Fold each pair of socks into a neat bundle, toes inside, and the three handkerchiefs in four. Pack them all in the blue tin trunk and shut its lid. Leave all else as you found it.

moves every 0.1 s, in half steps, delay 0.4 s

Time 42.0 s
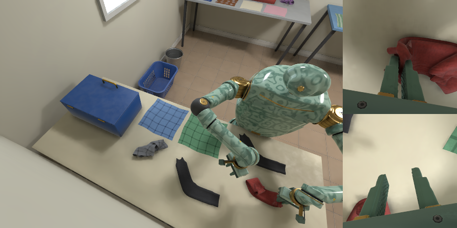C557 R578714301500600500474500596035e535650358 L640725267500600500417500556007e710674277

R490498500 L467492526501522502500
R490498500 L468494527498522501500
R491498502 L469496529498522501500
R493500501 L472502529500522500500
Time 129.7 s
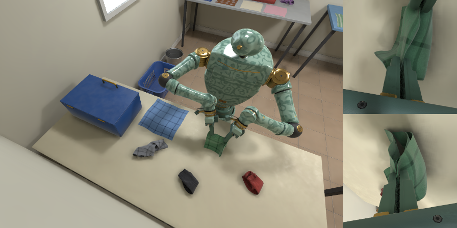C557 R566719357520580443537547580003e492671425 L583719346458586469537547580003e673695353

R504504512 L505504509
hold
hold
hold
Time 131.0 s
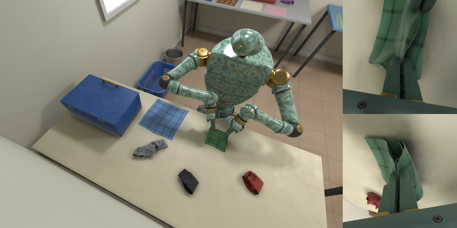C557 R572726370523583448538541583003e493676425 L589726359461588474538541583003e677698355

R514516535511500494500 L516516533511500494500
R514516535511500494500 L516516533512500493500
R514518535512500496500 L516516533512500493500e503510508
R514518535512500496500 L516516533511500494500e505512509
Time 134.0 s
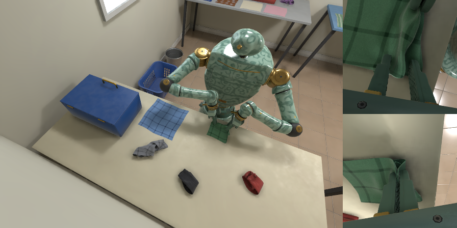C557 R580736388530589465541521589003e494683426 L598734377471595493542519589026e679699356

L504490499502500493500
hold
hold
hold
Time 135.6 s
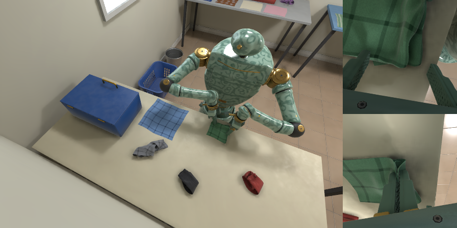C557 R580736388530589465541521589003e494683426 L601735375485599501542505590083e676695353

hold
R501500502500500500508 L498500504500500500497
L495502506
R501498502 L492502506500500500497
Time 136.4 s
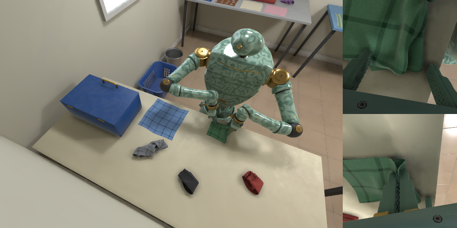C557 R580736388530589465541521589003e494683426 L600738376485599501542505590077e676697354

R500498500
L498498501500500500497
R500496500
L500500500500500500497
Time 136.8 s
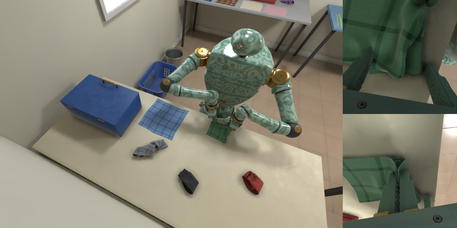C557 R580736388530589465541521589003e494683426 L599738376485599501542505590071e674697354

L501500502
R501498502 L501500502500500500497
hold
R500496500 L498498501500500500497
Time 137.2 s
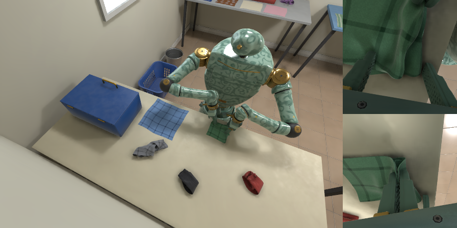C557 R580736388530589465541521589003e494683426 L599738376485599501542505590065e674697354

hold
L498498501500500500497
R500498500
R500496500 L500500500500500500497
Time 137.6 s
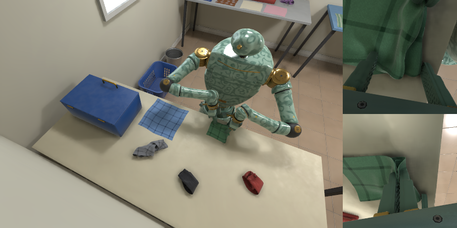C557 R580735388530589465541521589003e494683426 L599738377485599501542505590059e674697354

hold
L501500502500500500497
R500496500
L501498502500500500497
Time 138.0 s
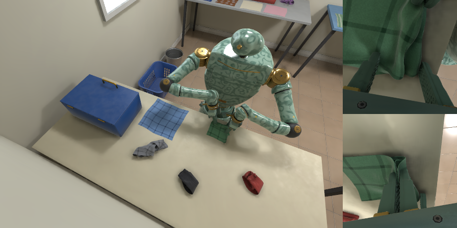C557 R580735387530589465541521589003e494682426 L599738377485599501542505590053e674697354

hold
R501498502 L500498500500500500497
R500496500
R500496500 L498500501500500500497
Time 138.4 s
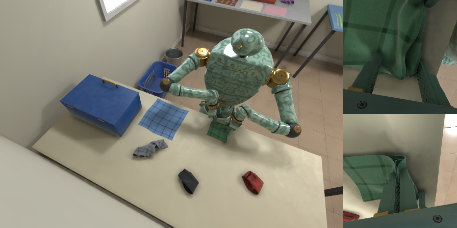C557 R580734387530589465541521589003e494682426 L599738377485599501542505590047e674697354

hold
R500496500 L501500502500500500497
hold
L501498502498500501497
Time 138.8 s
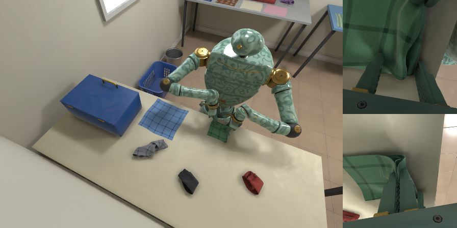C557 R580734387530589465541521589003e494682426 L599738377485599502542505590041e674697353

R500498503
R500496503 L500500500500498500497
R500496500 L500500500
L500500500500500500497
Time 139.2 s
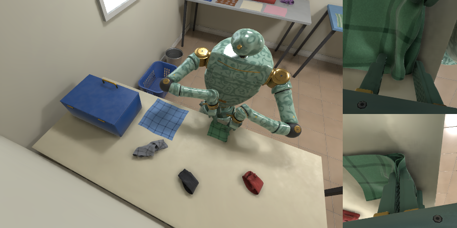C557 R580733387530589465541521589003e494681426 L599738377485599501542505590036e674697354

R500498500 Le498506501
R500496500 L501498502500500500497
hold
R501496502 L500498500500500500497
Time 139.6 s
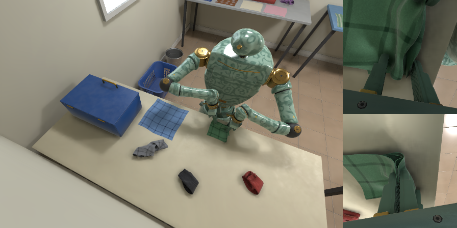C557 R580733387530589465541521589003e494681426 L599738377485599501542505591030e674697354

hold
R500496500 L500500500500500500497
hold
R498496501 L501498502500500500497
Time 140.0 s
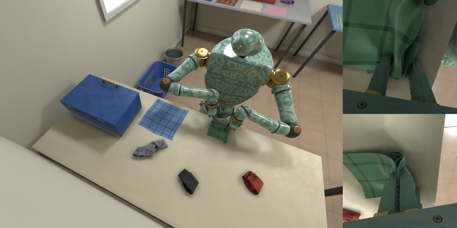C557 R580733387530589465541521589003e493681426 L599738377485599501542505591024e674697354

hold
R500496500 L500500500500500500497
L500500500
R500496500 L500500500500500500497
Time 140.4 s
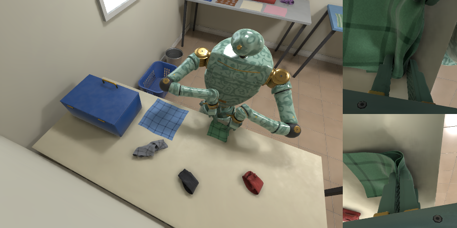C557 R580732387530589465541521589003e493681426 L599738377485599501542505591018e674697354

hold
R500496500 L500500503500500500497
hold
L501498502500500500497
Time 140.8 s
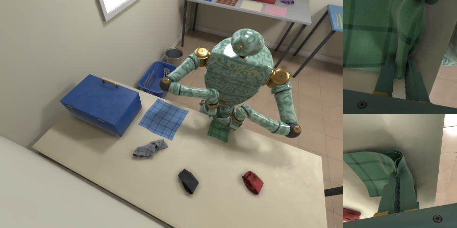C557 R580732387530589465541521589003e493680426 L599738377485599502542505591014e674697354

hold
L500500500500500500497
hold
hold
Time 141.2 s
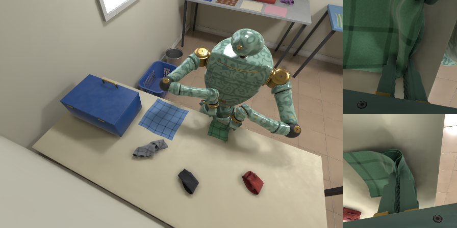C557 R580731387530589465541521589003e493680426 L599738377485599502542505591009e674697354

R498498501500500500504 L500498500499500498497
R498490501 L500490500
R500482500502500499500 L500480500
R500472497504500499500 L499468496500500500504
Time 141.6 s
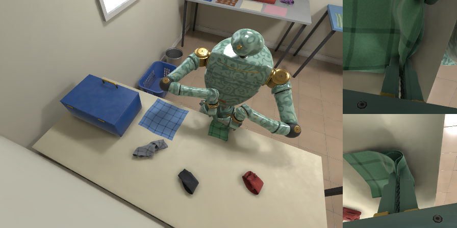C557 R580731387530589465541521589003e493680426 L599738377485599502542505591005e674697354

R497466492 L497460492
R494464489503500498500 L494458489
R493464485503500498500 L493458485
R491462479 L490458477
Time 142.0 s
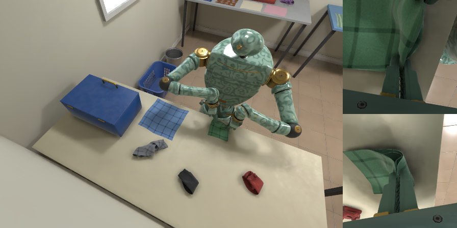C557 R579729387531589466541520589003e493679426 L598735376486599501542505591004e673696353

R488460471 L487458470e492478493
R482458461 L482458461e489480493
R478458449 L477460452
R474464441 L474466441498500501500
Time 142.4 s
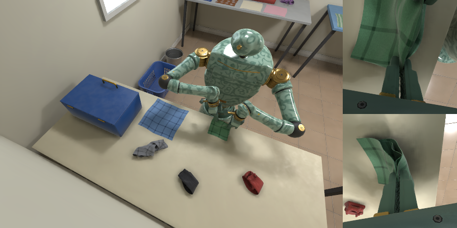C557 R578720383532589468541517590003e492673425 L597725373486599501542505591004e671687349

R472470438 L472472438
R472482438 L472482438
R471490437 L471492437
R469496431 L469498431
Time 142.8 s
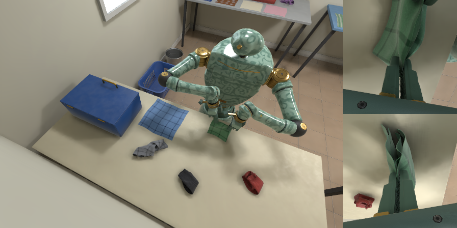C557 R573712373532589468541517590003e492668425 L592717363486599501542505591004e668682348

R466498427 L467500425
R469498431 L467500429498500501500e461510502
R473498440 L473500440
R482500461497502502500 L482500461495500504500
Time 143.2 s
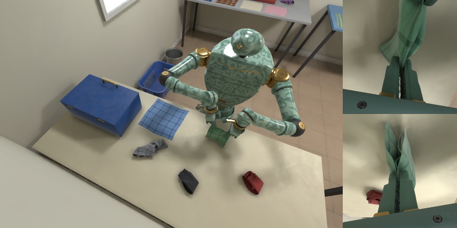C557 R567710361532589468541517590003e493667423 L587715351486599501542505591004e664681347

R491502482494502502500 L491502479491500505500
R501508502491500505500 L499508498483500508500
R507516515488500504500 L505516509479500509500
R510526523487500505500 L508522517477500510500
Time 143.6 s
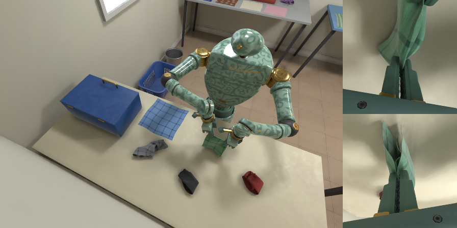C557 R561710346531589468541518589003e497666419 L580715336485599501542506591004e656682348

R511530527488500507500 L510526520477500510500
R513530530488500507500 L511528524479500509500
R513528530488500504500 L511526524481500508500
R512528529 L510524525488500504500
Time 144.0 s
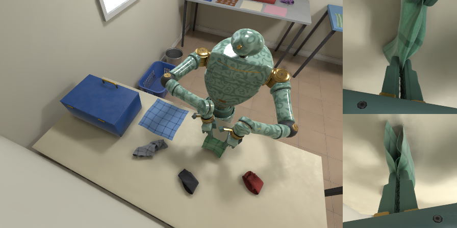C557 R562713348528587461541526587003e495669421 L580718337479597488541520589004e660687349

R511526527498500501500 L511524527
R512524526 L512526526
R512524526 L512526526
R511524527 L514524527
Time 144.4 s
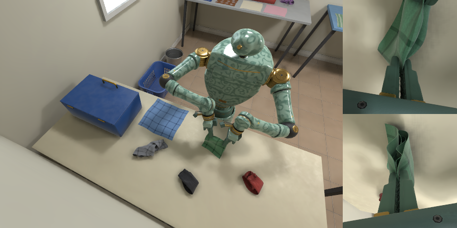C557 R564720354526585454540534585003e493672424 L582724342473593475540534585004e666694351

R511524527 L512522529e511522511
R512522529 L512522529
R512522529 L512520529
R512520529 L515520529
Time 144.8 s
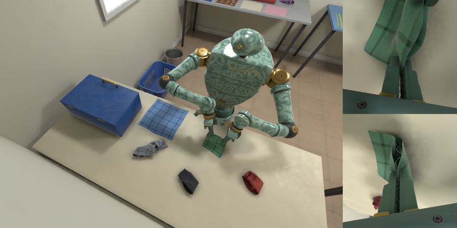C557 R567724359525585454540534585003e493675425 L585729347473593475540534585004e668696352

R512520529 L514520527
R511516524 L510516523
R508510517 L507510515
L505504509
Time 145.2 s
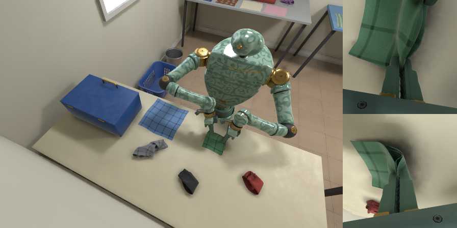C557 R569729364525585454539534585003e493678426 L587733352473593475540534585004e670700355

R502500503
hold
hold
R502504506500500500523 L503498508500500500522
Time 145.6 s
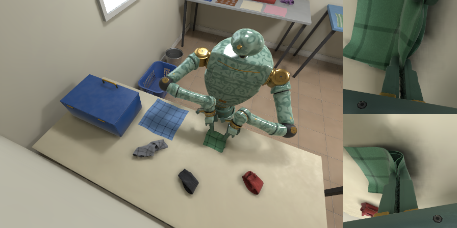C557 R571732369525585454539534585003e493680426 L589736357473593475540534585004e672702356

R503510510 L507498515
R505510513 L508496519
R507506515 L509496521
R509504518 L509496521
R509502518 L510496523
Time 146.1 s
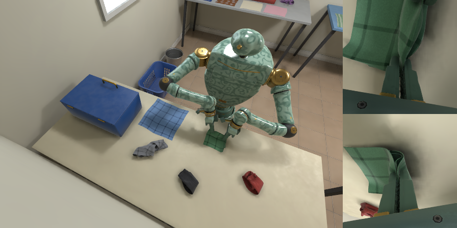C557 R571732369525585454539534585011e493680426 L590736357473593475540534585010e673702356

R509502518 L510496523
R508500519 L512496521
R509500521 L511496524
R507498522 L511494524
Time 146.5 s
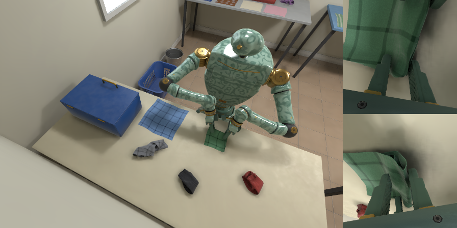C557 R573734373525585454540534585026e493682427 L592736362473593475540534585026e673702356

R507498522 L512494526
R509496521 L511494524
R508496517 L510492520
R504494512502500499500 L510490513503500498500
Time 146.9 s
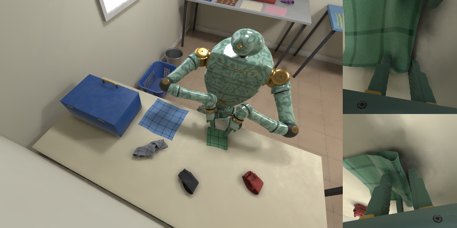C557 R575735376525585454539534585026e493683427 L594735367473593475540534585026e674701356

R499488508508500497500 L511486507513500495500
R495482506513500495500 L510480503523500490500
R491474505517500492500 L510474497529500488500e499468486
R487468505517500492500 L509470493530500487500e499468486
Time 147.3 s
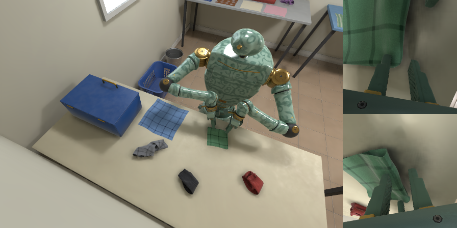C557 R576734380525585454539534585026e493683427 L596734371473593475540534585026e674700355

R484466502519500495500 L509468488524500489500
R482466499522500498500 L507470479519500492500
R476466486521502501500 L505474464512500496500
R471464472521502504500 L501478449508500497500
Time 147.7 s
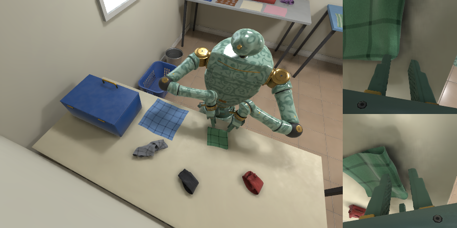C557 R575730381529588463541524588026e491679428 L598730371481598491542516589026e675693352

R468462459521500504500 L498478436505500496500
R467462455521500504500 L497480431503500498500
R478474469514502502500 L499488453502500499500
hold
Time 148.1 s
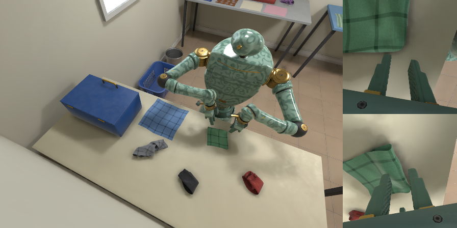C557 R571724381530592474542512590026e490675428 L600724366486599503542503591026e675689351

hold
hold
hold
B500494500
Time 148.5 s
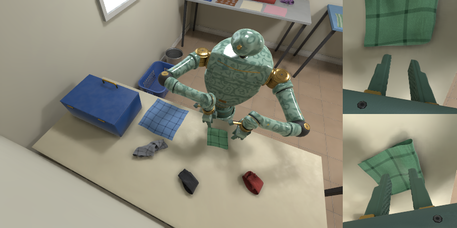C557 R565717372528595487542499591026e493667424 L599721353488599506542499591026e675685349

B500484500
B500472500
L495498504500500500500 B500461500
B501452501
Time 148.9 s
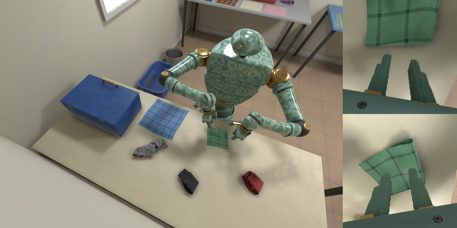C557 R565717372528595487542500591026e492667424 L599721354488599506542500591026e675685349

B501444501
B500439500
B500435500
B501435500
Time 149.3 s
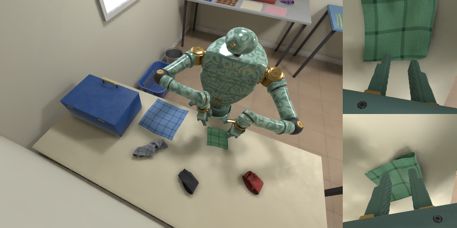C557 R555717377528595487542500591026e483667429 L590721358487599506542500591026e666685354

B501437501
B500440501
B500447500
B500455500
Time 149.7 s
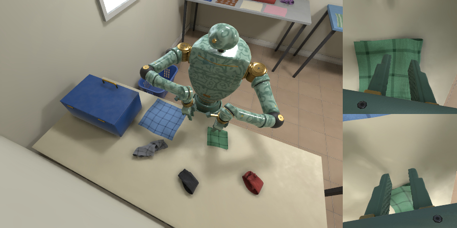C557 R529716389528595487542500591026e454667442 L564721370487599506542500591026e637686367

B500465500
B500475500
B500487500
hold
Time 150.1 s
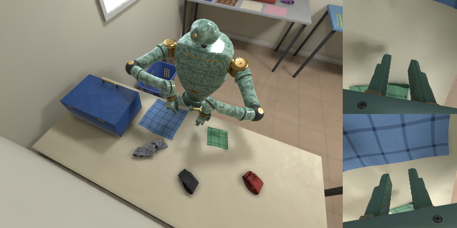C557 R507717399528595487542500591026e433668451 L541721380488599506542500591026e616685377

hold
hold
hold
hold
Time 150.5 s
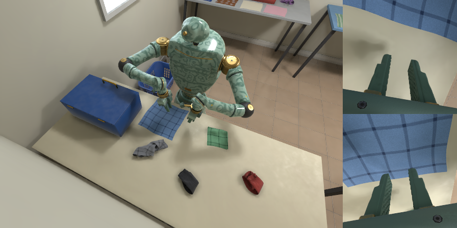C557 R499717402528595487542500591026e427668454 L533721384488599506542500591026e610685380

hold
R500498503500498500503 L500498500500498500500
R499500511500492503500 L489498496500492500500
R497500522497484505500 L479496489500484497500
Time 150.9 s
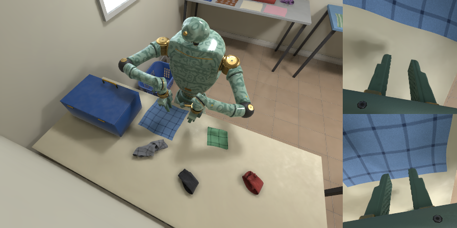C557 R499717402528595487542500591026e427668454 L534721384487599506542500591026e610686380

R494500535496476508500 L469496483502476496500
R493500543496468511500 L460494481501468494500
R494502545496466511500 L456494479501464494500
R495502542496464511500 L456496479501464494500
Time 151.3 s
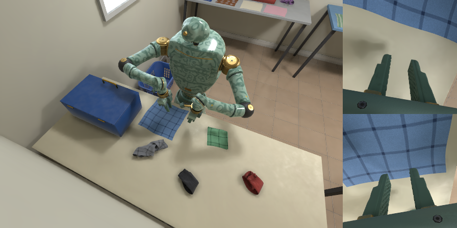C557 R499717403528595488540500592029e427667454 L533721383487599506540500592026e609685380

R497504538496466511500 L458498482502466496500
R496502534496466511500 L459496484502464496500
R498502530497466512500 L461496485501464494500
R500502526497464512500 L460496488499464496500
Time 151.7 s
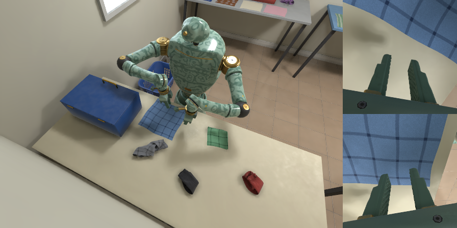C557 R498717411524597490520506598029e425664457 L525720379490599504519498598026e600682378

R502504522497464510500 L461500490499464496500
R503504520499464508500 L461500490500464497500e455494504
R504504518502466509500 L461500490500466497500
R507504515502464509500 L463500491500466497500
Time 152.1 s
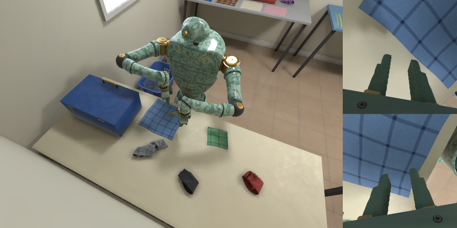C557 R497718419517598492490510599029e425660457 L515719375493600503489496599026e588677377

R508504514502464509500 L464500493498464497500
R509506515502464509500 L465502494498464497500
R510508513501466507500 L465502494499464498500
R509508511499466508500 L464504495500464497500
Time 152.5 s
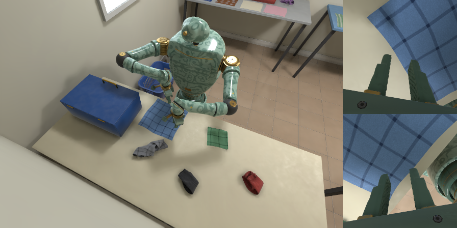C557 R498719423512599496464509593029e426658455 L507720373495600502464496593026e579675378

R509508508500464510500 L462504497500464497500
R509510508502464509500 L462506500499466496500
R508512504501466507500 L461506502498468497500
R507512502499470506500 L459508506499470498500
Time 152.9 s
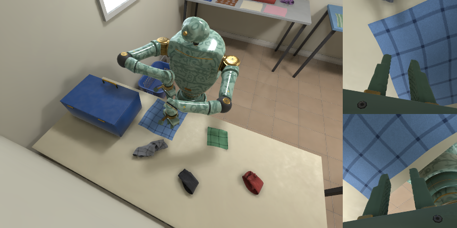C557 R500720425508600498444506582029e429656453 L500720371497600501443498582026e573673380

R506518501501476504500 L456516509500476500500
R507524499501482502500 L453524508500482500500
R507532499500484500500 L449532509500484500500
R506534501499484498500 L449536509498484501500
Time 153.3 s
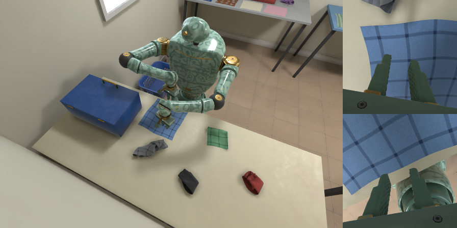C557 R501723426501600500422501563029e434653448 L491722371500600500422500563026e560670385

R504530499500488500500 L459532509498488501500
R503520498498492501500 L472524507498492501500
R503510500 L487512503
L497504502
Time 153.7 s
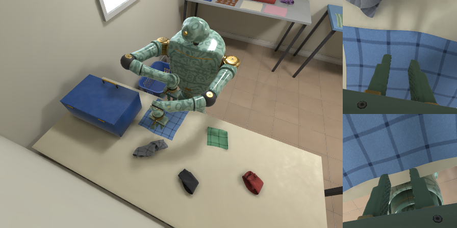C557 R503729426500600500414500551029e436656446 L480728373501600501414500551026e548673393

hold
hold
R500504500 L499504498500500500504
R498510501 L499510498
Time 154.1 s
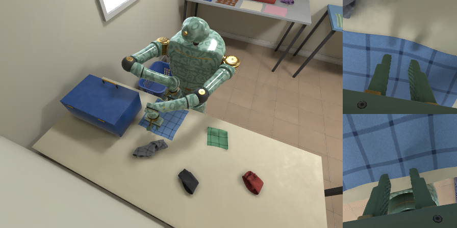C557 R503733426500600500412500547029e437657445 L475732374500600500412500547026e544674397

R498516501 L499516498
R497520500 L498520497
R497522500 L498522497
R496522501 L498522497
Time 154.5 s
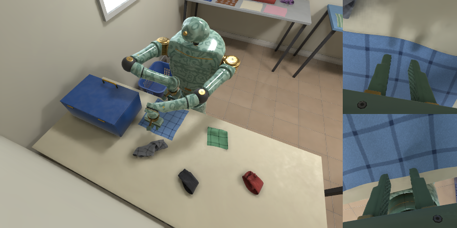C557 R503733426500600500412500547029e436658445 L475733374500600500412500547030e543675397

R498516501 L498516497
R500510500 L499510498
R500506500
L500504500
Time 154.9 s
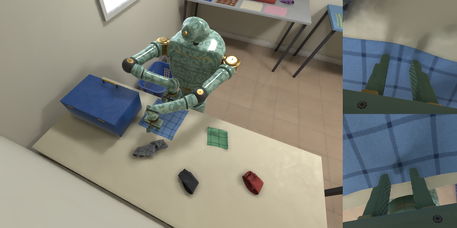C557 R503737426500600500412500547029e436660445 L475737373500600500412500547030e542676399

hold
hold
R500504500500500500497 L500504500500500500497
hold
